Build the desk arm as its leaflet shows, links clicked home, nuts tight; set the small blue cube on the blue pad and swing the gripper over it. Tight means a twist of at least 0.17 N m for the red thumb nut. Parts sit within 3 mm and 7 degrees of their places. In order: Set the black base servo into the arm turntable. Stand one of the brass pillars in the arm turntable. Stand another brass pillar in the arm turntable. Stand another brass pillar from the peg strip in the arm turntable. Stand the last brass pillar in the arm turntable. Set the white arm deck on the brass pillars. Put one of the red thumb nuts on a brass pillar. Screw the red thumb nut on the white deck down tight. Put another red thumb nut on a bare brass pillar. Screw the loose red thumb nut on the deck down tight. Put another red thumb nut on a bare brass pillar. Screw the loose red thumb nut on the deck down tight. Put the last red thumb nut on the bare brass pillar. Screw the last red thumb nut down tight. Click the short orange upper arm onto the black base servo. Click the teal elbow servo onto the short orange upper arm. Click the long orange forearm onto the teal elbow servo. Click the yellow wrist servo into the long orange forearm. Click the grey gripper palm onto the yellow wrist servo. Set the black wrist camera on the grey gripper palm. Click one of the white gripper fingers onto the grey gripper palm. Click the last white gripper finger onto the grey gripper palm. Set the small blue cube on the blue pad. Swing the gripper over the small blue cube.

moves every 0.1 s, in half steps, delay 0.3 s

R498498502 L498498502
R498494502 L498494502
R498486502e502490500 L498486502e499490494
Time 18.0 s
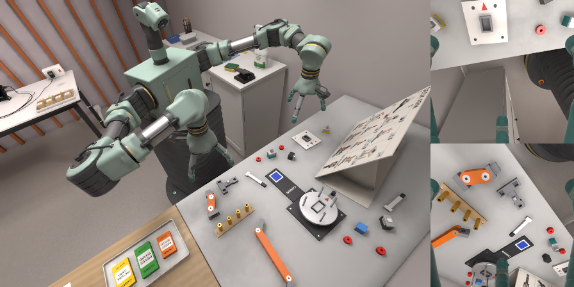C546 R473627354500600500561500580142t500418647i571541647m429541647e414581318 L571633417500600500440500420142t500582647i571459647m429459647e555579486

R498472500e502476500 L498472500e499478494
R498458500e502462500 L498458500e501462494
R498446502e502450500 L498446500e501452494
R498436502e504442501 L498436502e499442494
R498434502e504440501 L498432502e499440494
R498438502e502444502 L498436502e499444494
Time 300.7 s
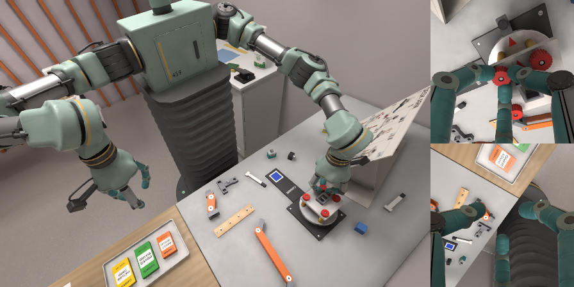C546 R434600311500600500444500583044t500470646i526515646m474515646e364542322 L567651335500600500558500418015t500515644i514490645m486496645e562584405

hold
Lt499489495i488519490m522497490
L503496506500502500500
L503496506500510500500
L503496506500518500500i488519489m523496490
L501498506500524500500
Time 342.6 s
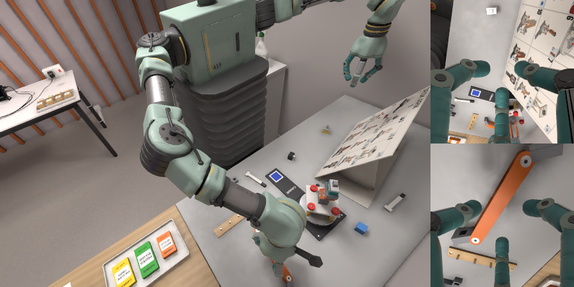C546 R519660290500600500411500455054t500465646i530517647m470517646e463565317 L608600409500600500600500491033t500525646i521488646m479488647e623543478

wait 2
R497516505
R495534507
R495552509
R497554507500502498500
R499550504
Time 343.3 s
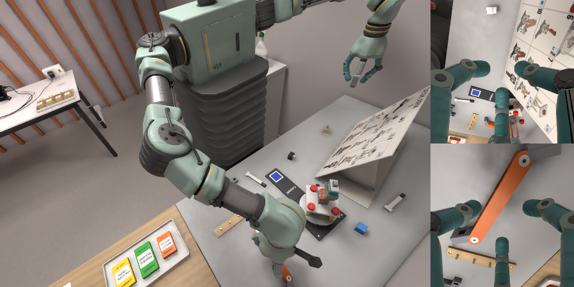C546 R518661290500600500411500455054t500465646i530517647m470517646e463567317 L608600409500600500600500491033t500525646i521488646m479488647e623543478

R496544503t500504500i496498500m503499500
R496528503i495497500m504498501
Rt500504500
Rt500504500i495497500m504498500
Rt500504501i495497500m505497500
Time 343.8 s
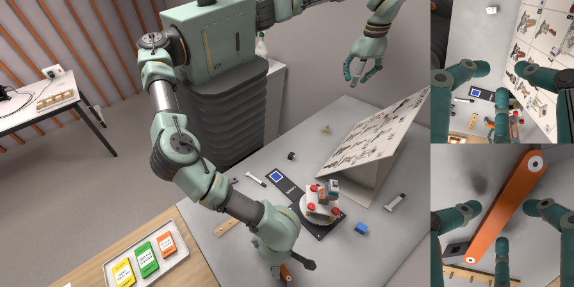C546 R518673291500600500410500456051t500467646i529516647m471517646e466575319 L608600409500600500600500491033t500525646i521488646m479488647e623543478

Rt500504501i495497500m505497500
Rt500505500i495497500m505497500
Rt500506500i495497500m505497500
Rt500506500i495497500m505497500
Rt500506500i495497500m505497500
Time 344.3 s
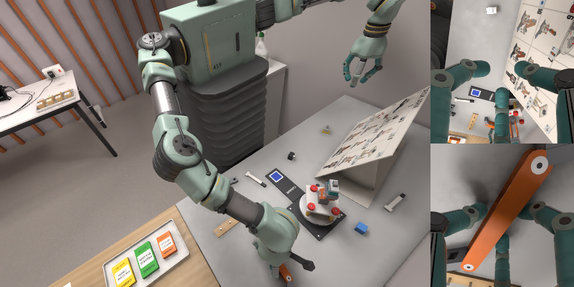C546 R518674291500600500410500456036t500473647i521512647m477513647e466575319 L608600409500600500600500491033t500525646i521488646m479488647e623543478

Rt500506500i495497500m505497500
Rt500506500i495497500m505497500
Rt500501500i495497500m505497500
Rt500500499i494496499m505496499
Ri494496499m506496499
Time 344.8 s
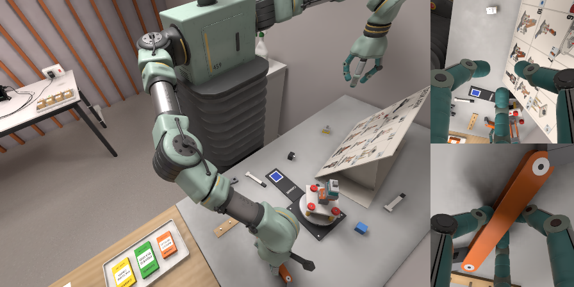C546 R518674291500600500410500456020t500482647i515509647m484509647e466575319 L608600409500600500600500491033t500525646i521488646m479488647e623543478

Ri494496499m506496499
Ri494496499
Ri494496499m505497499
Rm505497499
Rt500507497i492495495m506496496
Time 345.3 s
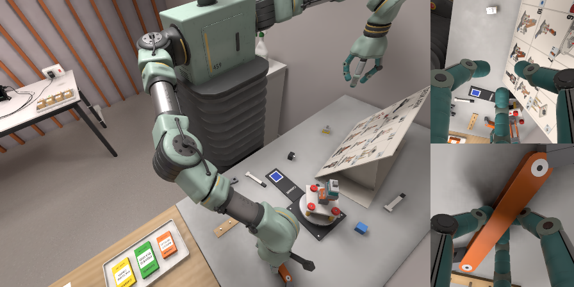C546 R518674291500600500410500456012t500480647i509506648m491506647e466575319 L608600409500600500600500491033t500525646i521488646m479488647e623543478

Rt500515493i483490488m515491489
Rt500523488i475485479m523486481
Rt500523488i474485479m524487481
Ri476485480m523488482
hold
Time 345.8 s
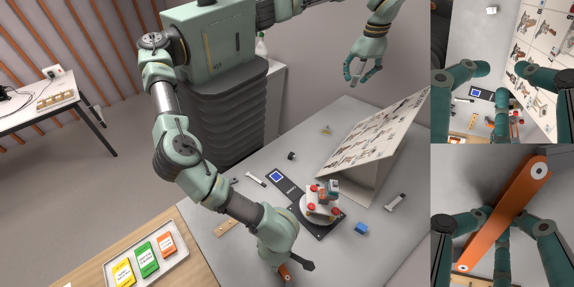C546 R518674291500600500410500456005t500482646i506504646m495503645e466575319 L608600409500600500600500491033t500525646i521488646m479488647e623543478

hold
R498474502 L485500486496506503500t500509500i508496500m492496500
R499452504502502500500 L473504470495514505500i508495500m492495500
R501430520505516495500 L454508447492524510500i507496500m493496500
R505428542514536489500 L441512429488530514500t500503500
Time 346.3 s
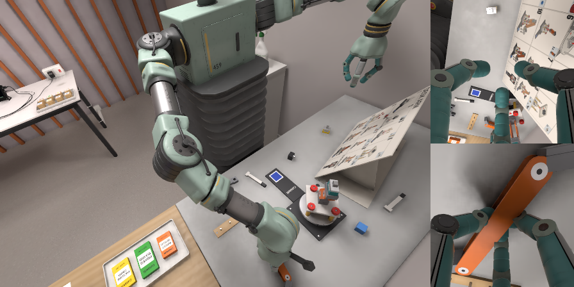C546 R518674291500600500410500456003t500483646i505503645m495501645e465575319 L608600409500600500600500491033t500525646i521488646m479488647e623543478

R514434571523564480500 L428516411483536517500
R520444592532584476500t500520489e433482489 L420518400481540520500
R525452607540596475500e430498492 L415520395477542518500
R527454611549598475500 L413520393477542518500
R528456613555598478500 L415522393474542517500
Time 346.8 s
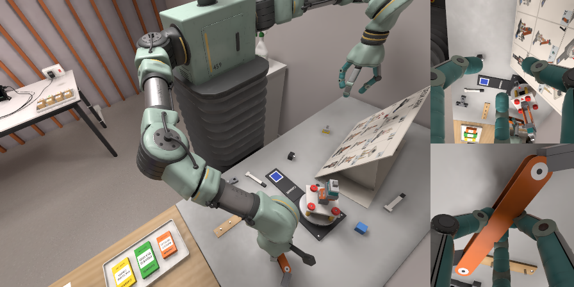C546 R520661299509599507403510479003t500483646i505503645m495501644e455567315 L597603395490599493595508471052t500534646i529483647m471483647e624546464

R526456613560596484500 L417520393472542515500
R526456615565592489500 L415520393470542515500
R528458613570588492500 L417522397470540513500e473556415
R528458615576584495500 L425520405472536513500
R530458613581580496500 L435516418473532511500
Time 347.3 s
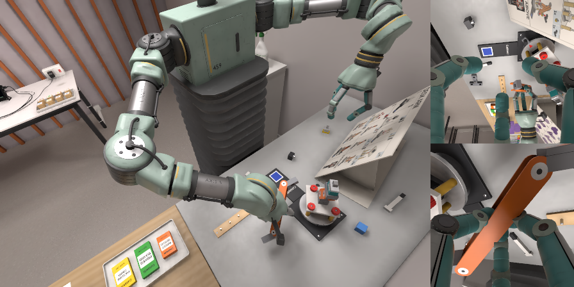C546 R527651323536589527418517554003t500483646i505503645m495501644e440570315 L579608371473595482580511441052t500534646i529483647m471483647e622556444

R527460611581574500500 L448512436479524508500
R526462605580566503500 L462508454483518505500
R521468588569552502500 L478504475
R516474568553538503500
R509484541533522500500e497516507 L498498500
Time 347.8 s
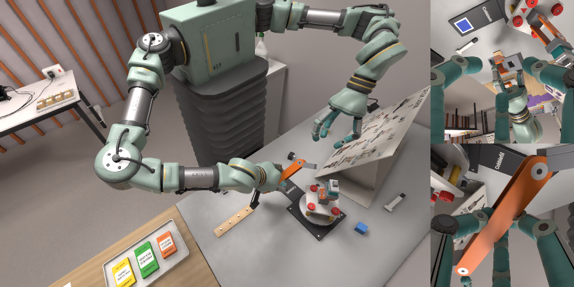C546 R534642348560568543464474590003t500483646i505503645m495501644e431580319 L564612351460588473562504422052t500534646i529483647m471483647e616566431

Re502504502
R501496508
hold
R498496502500500500500
hold
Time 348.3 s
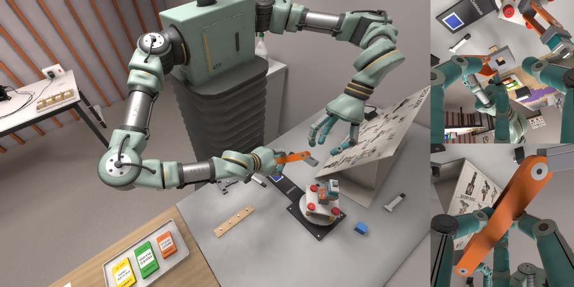C546 R536638359569555548485447583003t500483646i504503645m495501644e429584320 L563613349459587471560502420052t500534646i529483647m471483647e616567430

hold
hold
R501498504
hold
L501498504
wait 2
L498496502
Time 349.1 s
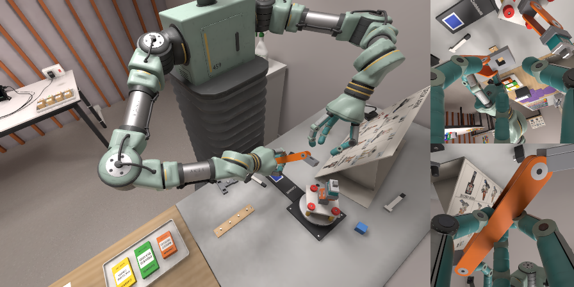C546 R537638359569555548485447583003t500483646i504503645m495501644e430584320 L563613349459587471560502420052t500534646i529483647m471483647e616567430

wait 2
Ri477486482 L489512496498502500500
L480528491496504499500
Rt500521488 L472542489
L473544486496504499500
L476542488498502498500
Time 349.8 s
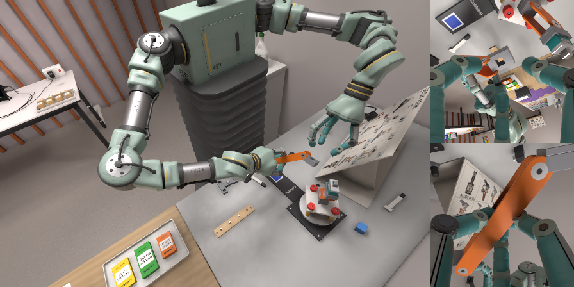C546 R537638359569555548485447583003t500483646i504503645m495501644e430584320 L562615348458586471559501419052t500534646i529483647m471483647e615569429

L480536489t500496500i497502500m504502500
R498496502 L487524494i496503500m505503500
Lt500496500
Lt500496500i496502500m505503500
Lt500496500i496502500m505503500
